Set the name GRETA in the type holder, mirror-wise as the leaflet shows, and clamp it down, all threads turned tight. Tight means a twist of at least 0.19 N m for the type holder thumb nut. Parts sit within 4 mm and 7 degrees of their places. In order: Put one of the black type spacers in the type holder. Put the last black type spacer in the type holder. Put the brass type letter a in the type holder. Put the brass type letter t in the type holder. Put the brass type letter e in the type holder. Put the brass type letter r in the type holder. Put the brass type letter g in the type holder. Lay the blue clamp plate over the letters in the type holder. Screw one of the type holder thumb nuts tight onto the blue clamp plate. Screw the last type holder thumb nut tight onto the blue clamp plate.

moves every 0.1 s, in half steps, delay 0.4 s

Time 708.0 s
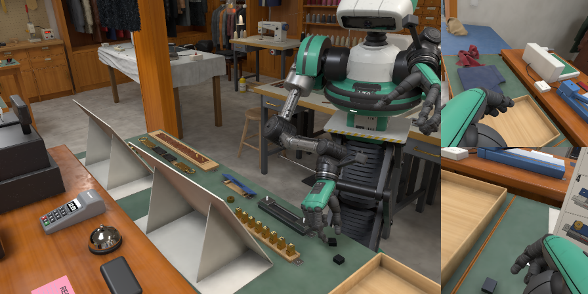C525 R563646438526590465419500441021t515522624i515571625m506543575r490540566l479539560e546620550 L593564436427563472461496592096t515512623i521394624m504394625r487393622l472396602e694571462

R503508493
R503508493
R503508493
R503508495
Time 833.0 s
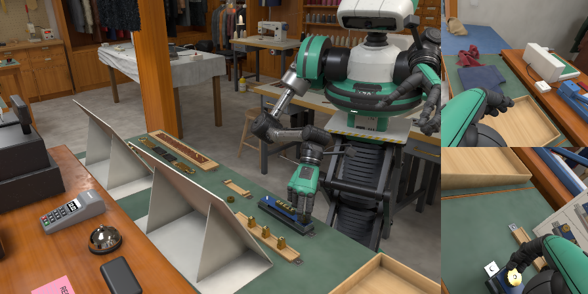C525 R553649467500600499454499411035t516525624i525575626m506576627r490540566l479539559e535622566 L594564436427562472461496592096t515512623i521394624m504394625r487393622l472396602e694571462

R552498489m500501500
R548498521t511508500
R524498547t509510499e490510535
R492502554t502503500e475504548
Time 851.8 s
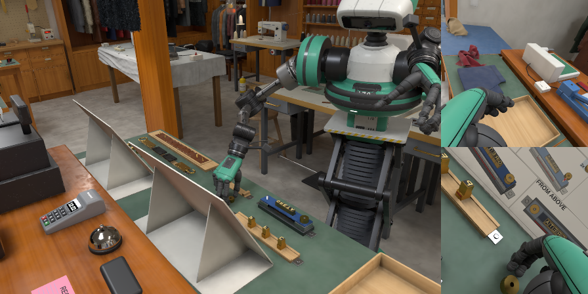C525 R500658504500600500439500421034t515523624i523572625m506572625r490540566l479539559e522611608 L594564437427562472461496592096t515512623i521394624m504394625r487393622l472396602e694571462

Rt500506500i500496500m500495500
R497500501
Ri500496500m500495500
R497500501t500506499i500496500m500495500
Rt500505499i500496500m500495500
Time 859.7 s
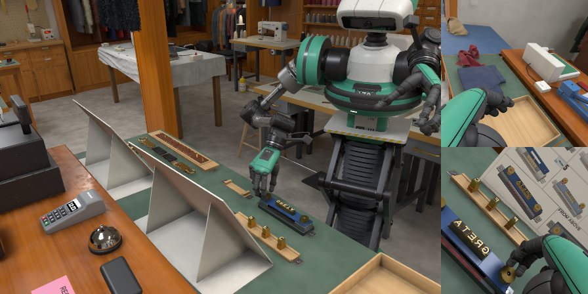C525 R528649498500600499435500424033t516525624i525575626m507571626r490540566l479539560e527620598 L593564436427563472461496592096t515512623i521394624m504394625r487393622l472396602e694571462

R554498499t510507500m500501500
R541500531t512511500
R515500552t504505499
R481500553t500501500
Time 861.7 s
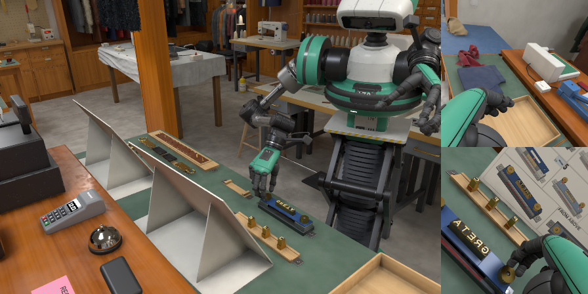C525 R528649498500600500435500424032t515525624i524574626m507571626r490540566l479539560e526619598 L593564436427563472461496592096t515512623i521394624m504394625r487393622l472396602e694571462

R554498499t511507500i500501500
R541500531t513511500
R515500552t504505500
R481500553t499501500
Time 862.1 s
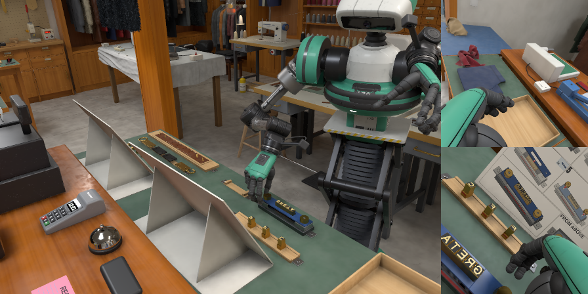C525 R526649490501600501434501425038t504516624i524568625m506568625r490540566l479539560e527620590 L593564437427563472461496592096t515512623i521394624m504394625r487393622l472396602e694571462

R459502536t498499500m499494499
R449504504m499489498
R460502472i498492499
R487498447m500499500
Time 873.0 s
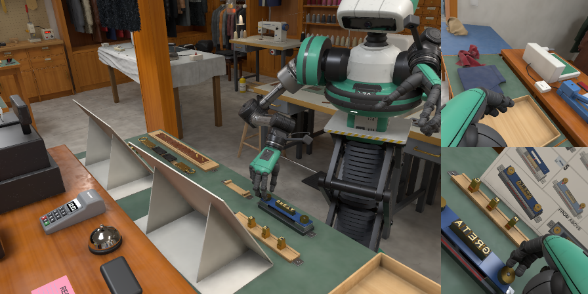C525 R528649497500600500435500424033t516525625i525574626m507570625r490540566l479539560e525618598 L593564436427562472461496592096t515512623i521394624m504394625r487393622l472396602e694571462

R550500520498484499500t513509500
R526500548497484501500t512510499e485476559
R488500554499482502500t503502500e474460572
R458500542500482500500t499499500
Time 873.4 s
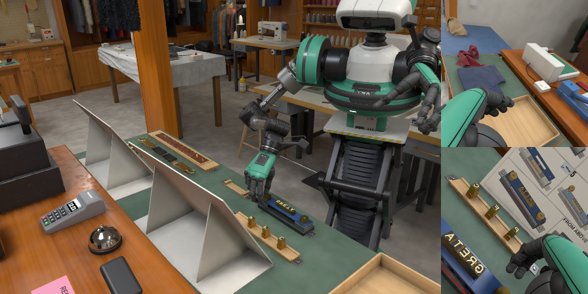C525 R526649490500600501439501421037t504517624i524569625m506569625r490540566l479539560e526619591 L593564437427563472461496592096t515512623i521394624m504394625r487393622l472396602e694571462

R446502510501484498500m498490498
R449504476503486499500t498499500m499490498
R483500452501484498500i499493499m500498500
R520498445500484500500i500498500
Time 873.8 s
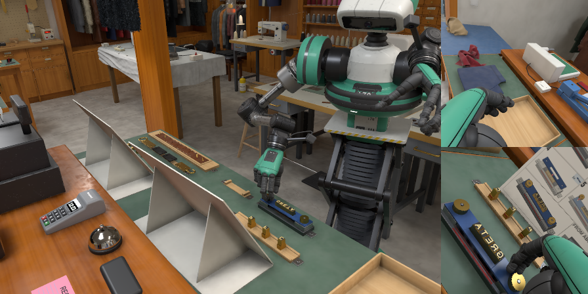C525 R533649495500600499450499414032t518526624i523569625m508578627r490540566l479539560e524616599 L594564436427562472461496592096t515512623i521394624m504394625r487393622l472396602e694571462

R531500477499484502500m500502500
R524500516497482501500i500501500m500501500
R514502531498488499500t512509500
Rt509508500
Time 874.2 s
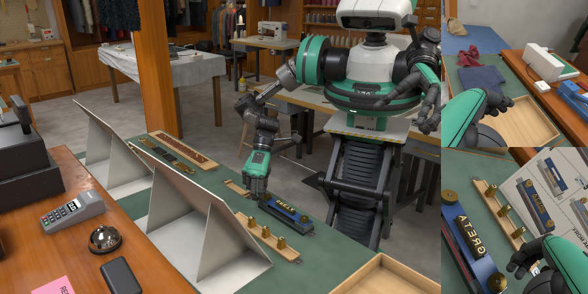C525 R524649493501600500460501408029t515524624i523569625m506568625r490540566l479539560e521613598 L593564437427563472461496592096t515512623i521394624m504394625r487393622l472396602e694571462

Rt502502500
R499500502t499499500
Rt497498500
Rt498503500i500497500m500497500
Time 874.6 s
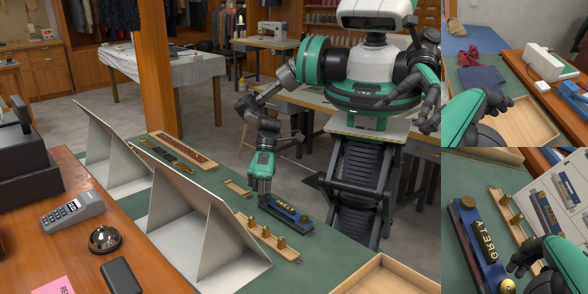C525 R529649493500600500470500404031t514523624i524569625m506569625r490540566l479539560e521613599 L593564436427562472461496592096t515512623i521394624m504394625r487393622l472396602e694571462

R502502501t499504500i500496500m500495500
R502504501t500505500i500496500
Rt500504500i500496500m500495500
Rt500499500i500496500m500495500
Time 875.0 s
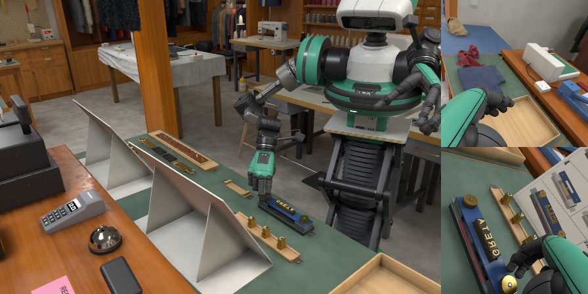C525 R529649493501600500470500405030t516525624i524569625m506569625r490540566l479539560e521612600 L593564436427563472461496592096t515512623i521394624m504394625r487393622l472396602e694571462

Ri500496500m500495500
Rt500502500i500499500m500499500
Rt502516496i499495498m500495497r500500499l500500499
Rt503527491i498490496m499490495r500500497l500500497
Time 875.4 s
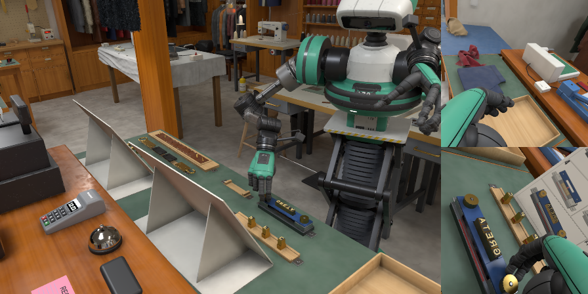C525 R529650494501600500470500405021t515528625i524565625m506564625r490540566l479539560e521613600 L593564436427562472461496592096t515512623i521394624m504394625r487393622l472396602e694571462

Rt504532487i498487495m499487493l501500497
Rt504530488i498486495r500500497
Rm500486494r500500497l501501498
Rl500500498
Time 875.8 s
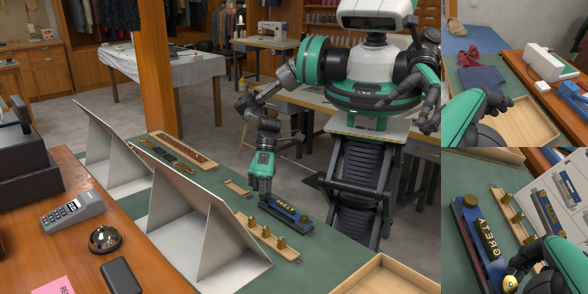C525 R529650493501600500470500405018t515529625i524562625m506561625r490540566l479539559e521613600 L593564436427563472461496592096t515512623i521394624m504394625r487393622l472396602e694571462

Rr500500497l500500498
R500500500500510500500r500500497l500500498
R500500500500522500500
R500500500500532500500t505529488r499501498l500501498
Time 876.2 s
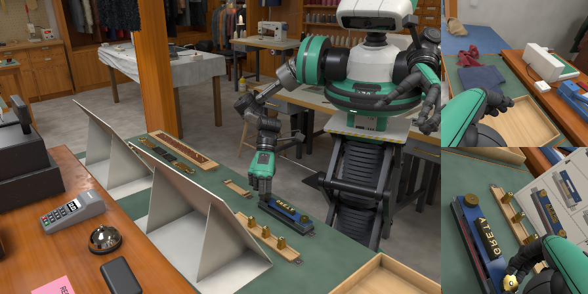C525 R529650494501600500470500404015t514531624i524562625m506561624r490540562l479540556e521613600 L593564436427562472461496592096t515512623i521394624m504394625r487393622l472396602e694571462

R500500500500536500500
R500500500500538500500
R499500502502538501500t509530488m498485493r500501499l500501499
R499500502502536501500
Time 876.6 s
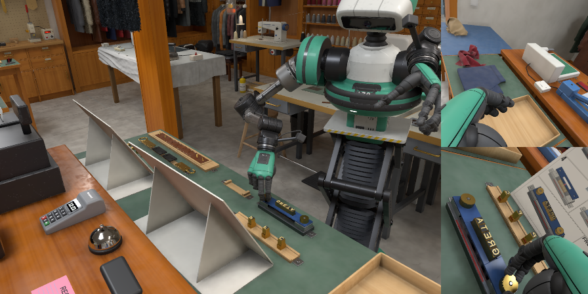C525 R529650494501600500464500407015t513531624i524562625m507561625r491540559l479540553e522614599 L593564436427562472461496592096t515512623i521394624m504394625r487393622l472396602e694571462

R499500502502536501500t512529488m499484492r500501499l500501499
R498500499500528500500
hold
Rt513529488i496486495m499486493r500501499
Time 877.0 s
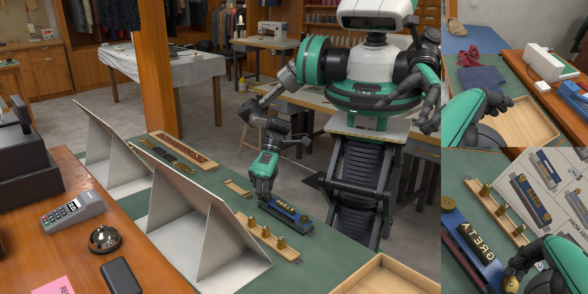C525 R529650494501600499445500417015t510531624i524561625m507562625r490541557l478541552e525618596 L593564436427562472461496592096t515512623i521394624m504394625r487393622l472396602e694571462

hold
hold
R500500500500512500500
R499500502501526498500t513530487
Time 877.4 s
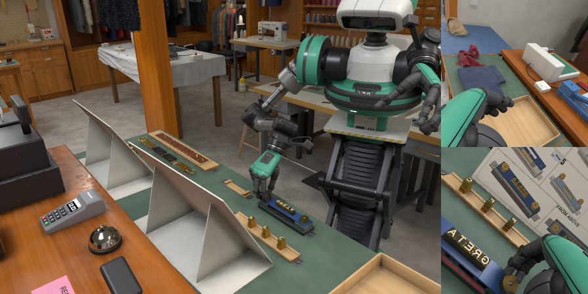C525 R529650494500600500428500430014t510532624i525561625m506561625r490542556l478542551e528621592 L593564436427562472461496592096t515512623i521394624m504394625r487393622l472396602e694571462

R497500501501532498500
R498500499502532501500
R499500502502532501500
R499500502500534500500e512508470
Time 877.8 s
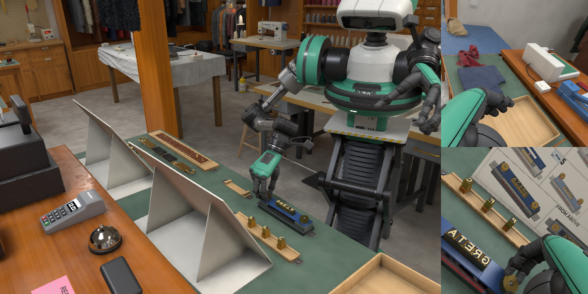C525 R529650494500600500427500432015t511532624i524562625m505561625r490543556l478542551e528622592 L593564437427562472461496592096t515512623i521394624m504394625r487393622l472396602e694571462

R499500502500534500500t508528488i497484494
R499500502500530500500
R499500502500520500500
hold
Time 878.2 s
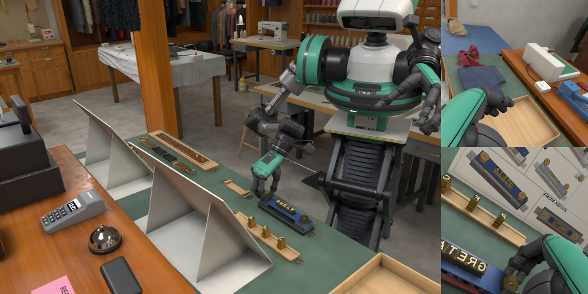C525 R529650494500600500415500447014t515532624i524562625m505561625r490543556l478542551e532625586 L593564436427562472461496592096t515512623i521394624m504394625r487393622l472396602e694571462

hold
R499500502501516498500
R499500502501530498500
R500498500502538501500
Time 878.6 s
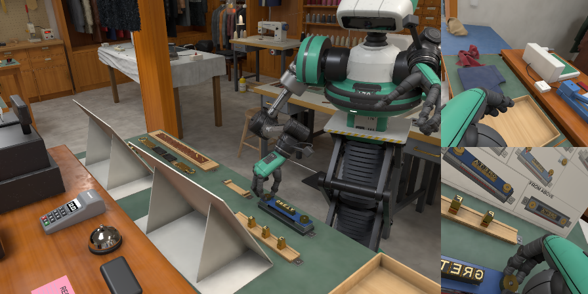C525 R529650494500600499406500467014t516532624i525561625m505560625r490543556l478542551e534626582 L593564436427562472461496592096t515512623i521394624m504394625r487393622l472396602e694571462

R500498500502538501500e556528462
R499500502501526498500e557530474
hold
hold
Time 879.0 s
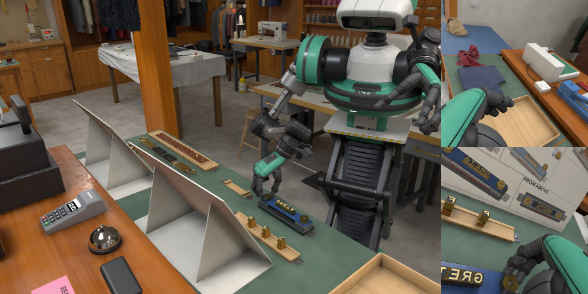C525 R529650494501600499403501477014t515532624i526561625m505560625r490543556l478542551e536627579 L593564436427562472461496592096t515512623i521394624m504394625r487393622l472396602e694571462

hold
R499500502500500500500
hold
hold
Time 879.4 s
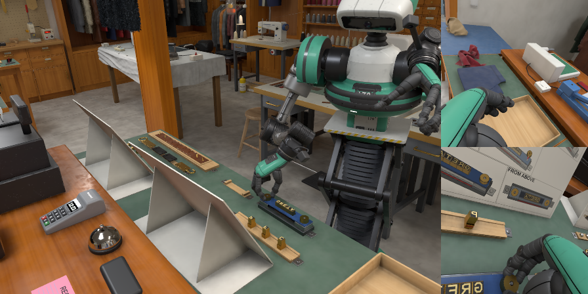C525 R529650494501600500400501494014t514532624i526560625m505561625r490543556l478542551e544631574 L593564436427563472461496592096t515512623i521394624m504394625r487393622l472396602e694571462

Ri495484493
Rt508525490i496486494m500488494
R499500502500500500500t504511497i498494498m500495498
R499498502500498500500t500499500i501500500m500501500
R499498502500496500500t500499500i500501500
R499498502500492500500t500499500i500502500m500502500
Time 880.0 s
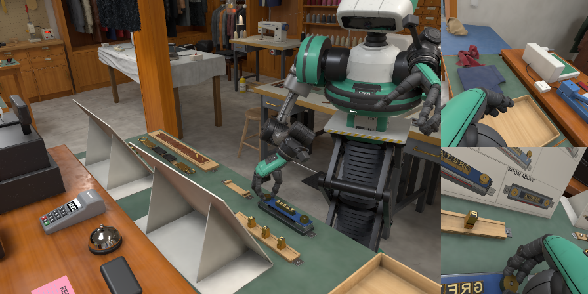C525 R529650494501600500400501494014t514532624i525561625m505561625r490543556l478542551e544631574 L593564436427562472461496592096t515512623i521394624m504394625r487393622l472396602e694571462

R499498502500490500500t501499500i500502500m500502500
R499498502500490500500t501496500i500504500m500505500r500500501
R502500501500492500500t501493500i500508500m501507500r500497503l500500503
R502500501i498506500r500498506l501498505
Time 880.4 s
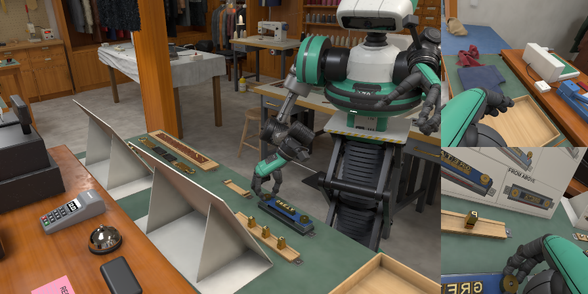C525 R529650494501600500400501493017t514530624i526562625m505562625r490543556l478542551e544631574 L593564436427563472461496592096t515512623i521394624m504394625r487393622l472396602e694571462

Rt500497500r500499504l501497504
Rr500500506l501498504
Rt500501500m501501500l500500503
R500498500500488500500r500500504l500500503
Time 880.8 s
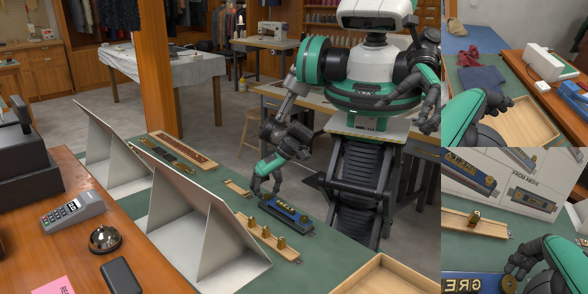C525 R529650494501600500401501486026t515526624i526567625m505567625r490542557l478542552e543631576 L593564436427562472461496592096t515512623i521394624m504394625r487393622l472396602e694571462

R498500499500460500500
R498500499500434500500
R499500502498422499500
R499498502498418499500
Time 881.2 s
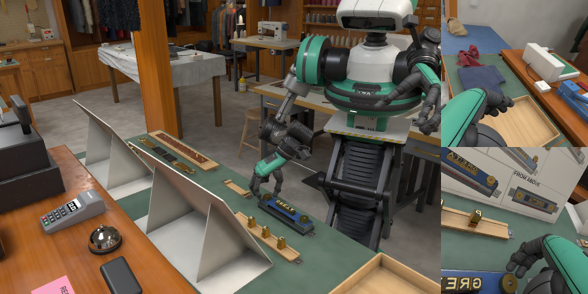C525 R529650494501600500401501486033t515523624i524570625m506570625r490540564l479539557e543631576 L593564436427563472461496592096t515512623i521394624m504394625r487393622l472396602e694571462

R499500502498418499500e452462568
R500500500497418501500
R498498499497418501500
R499498502498430499500
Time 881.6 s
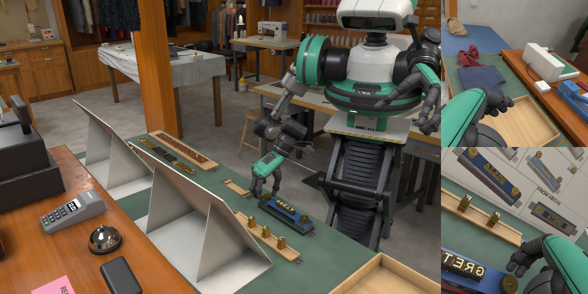C525 R529650494500600501410501456032t515523624i524570625m507571625r490540566l479539559e537629585 L593564436427562472461496592096t515512623i521394624m504394625r487393622l472396602e694571462

R497498501498460499500
hold
hold
R501500498t500501500i500499500m500499500
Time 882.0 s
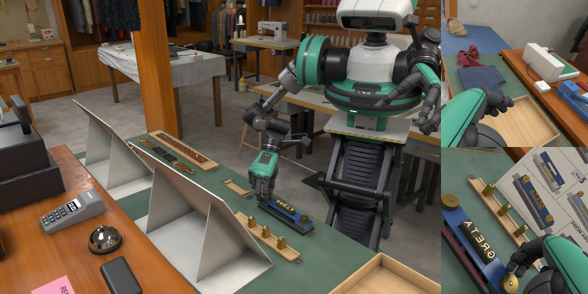C525 R529650494500600500448500415032t515523624i524570625m507571625r490540566l479539559e528621597 L593564436427562472461496592096t515512623i521394624m504394625r487393622l472396602e694571462

R502500496t500505500i500496500m500496500
R502500496
Rt500504500i500496500m500496500
Rt500499500i500496500m500496500
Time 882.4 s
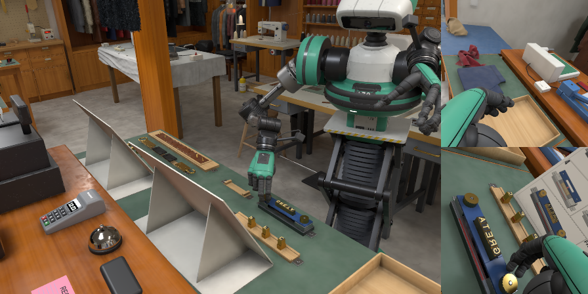C525 R529650494500600500470500404032t515523624i524570625m507571625r490540566l479539559e526618600 L593564436427563472461496592096t515512623i521394624m504394625r487393622l472396602e694571462

R500500500500498500500i500496500m500496500
Ri500496500m500496500
Ri500496500m500496500
Ri500496500m500496500
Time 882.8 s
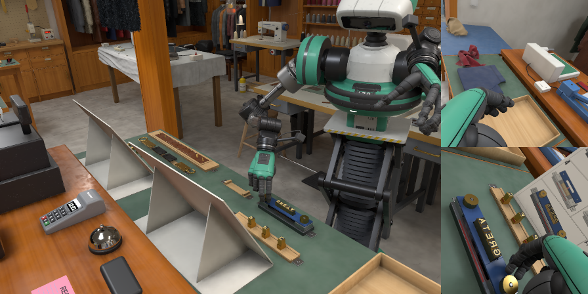C525 R529650493500600500470500405025t515527624i524566625m507567625r490540566l479539559e526618599 L593564436427563472461496592096t515512623i521394624m504394625r487393622l472396602e694571462

Rt500501500i499500500m499500500
Rt501512497i498496498m499496498r500500499l500500499
Rt502524493i498490496m499490495r500500497l500500497
Rt503530488i498485494m500486493l501500497
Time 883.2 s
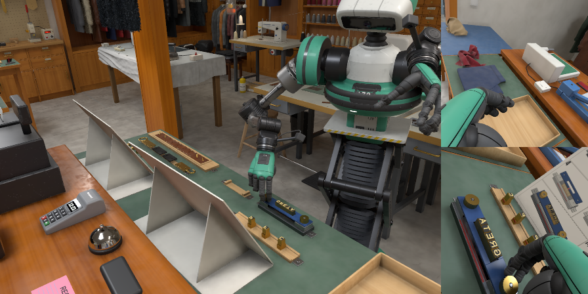C525 R529650493500600500471500404020t515526624i524561625m507561625r490540566l479539559e526618599 L593564436427563472461496592096t515512623i521394624m504394625r487393622l472396602e694571462

R500498500500510500500t503528490r500500497
R500498500500524500500t503528489i497485494m499486493r500500497l501501498
R501498498500534500500l501501498
R501498498500538500500i497486495r500500497l500500498
R500498500500540500500t504525491i498488496m500487494l500500498
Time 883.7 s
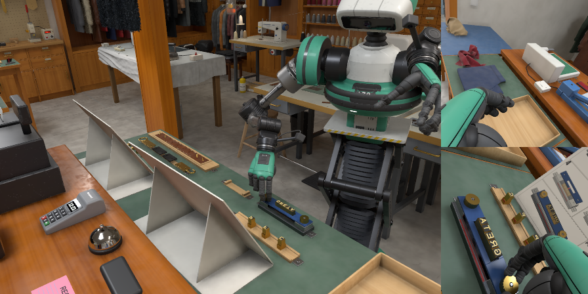C525 R529650493500600500471500404016t515529624i524560625m507560625r490540563l479539556e526618599 L593564436427562472461496592096t515512623i521394624m504394625r487393622l472396602e694571462

R499498502500542500500t506527490i498488496m500486494r500501497l500500498
R499498502500532500500t508529489i497488495m500484493l500501498
R500498500500516500500
Rt510528489r499501499l500501499
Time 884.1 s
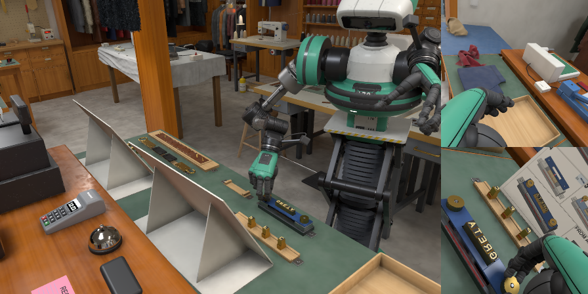C525 R529650493500600500452500412015t513529624i524559624m505561625r490540560l479540554e529622597 L593564436427562472461496592096t515512623i521394624m504394625r487393622l472396602e694571462

hold
hold
R500498500500516500500t511528489m499484492r500501499l500501499
R500498500501532498500
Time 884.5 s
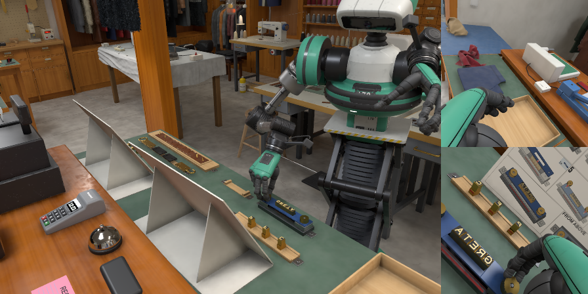C525 R529650493500600499435500424015t510530623i524558624m506561625r490541557l479541552e532625593 L593564436427563472461496592096t515512623i521394624m504394625r487393622l472396602e694571462

R500498500503542499500
R502498501502542501500t513528489i497488495r500501499
R501498503502540501500
R501498503500538500500
R501498503500532500500t515528489m498481491
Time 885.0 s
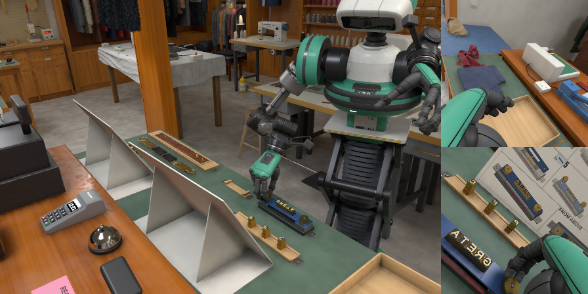C525 R529650493500600499430500428015t510530623i524558624m506561625r490542556l478542551e534626591 L593564436427563472461496592096t515512623i521394624m504394625r487393622l472396602e694571462

R500498504500522500500
R500498504500516500500
R502498501500496500500
hold
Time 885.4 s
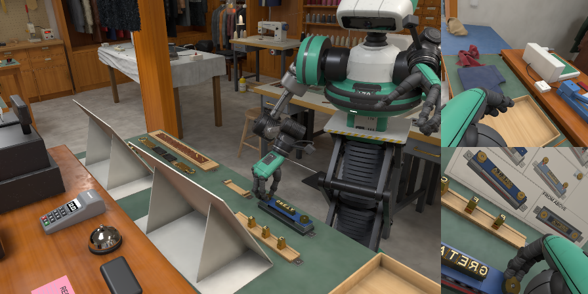C525 R529650493501600500412500453014t509531623i524557624m507562625r490543556l478542551e538629584 L593564436427563472461496592096t515512623i521394624m504394625r487393622l472396602e694571462

Rt515528488m502483491
hold
hold
R500498500500500500500t509517494i498492497m499489495
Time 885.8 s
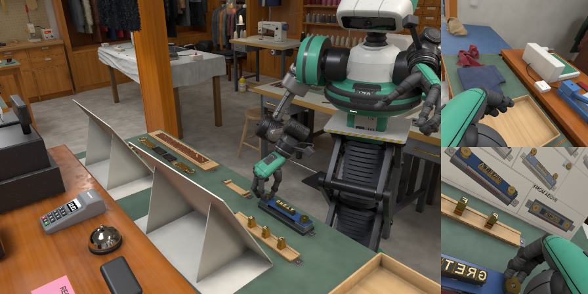C525 R529650493500600500408500461014t511531623i524557624m503562625r490543556l478542551e540630582 L593564436427563472461496592096t515512623i521394624m504394625r487393622l472396602e694571462

R500498500500496500500t501503499i499498499m499497499
R500498500500494500500t499499500i499500500m499500500
R499498502498492499500t500499500i500501500m500501500
R499498502498492499500t501498500i500502500m500501500
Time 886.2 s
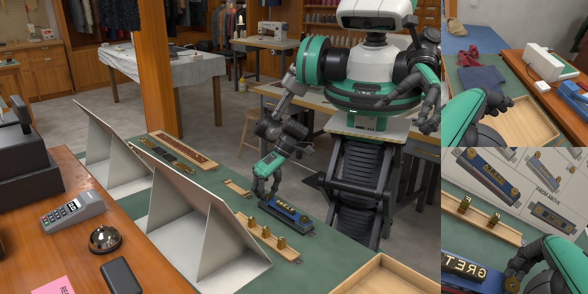C525 R529650493500600500409500458015t513531623i524558625m506562625r490543556l478542551e539630583 L593564436427563472461496592096t515512623i521394624m504394625r487393622l472396602e694571462

R501498503500492500500t501498500i500503500m500502500
Rt502494500i500509500m500507499r500498502l500498502
R500498500500498500500i500510500m501507499r500499503l500499503
Rt502497501i499508500m501504500r500498507l501498506
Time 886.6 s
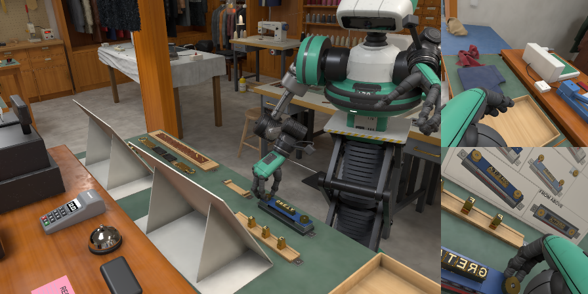C525 R529650493500600499412500453018t511528623i524560625m505564626r490543556l478542551e539630584 L593564436427563472461496592096t515512623i521394624m504394625r487393622l472396602e694571462

Ri499503501l500500504
Rt501500501r500499503l500500502
R500500500500484500500t501500500i500499500r500500502l500500502
R499500502500458500500r500500502
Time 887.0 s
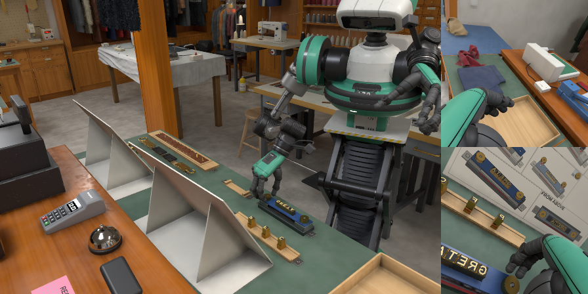C525 R529650493500600499413500451032t513523623i524569625m505570625r490542558l478541553e538629585 L593564436427563472461496592096t515512623i521394624m504394625r487393622l472396602e694571462

R496502503500436500500r500500502
R496502505499428502500r500500502l500500501
R496500503497426501500r500500502
R498500504498428499500
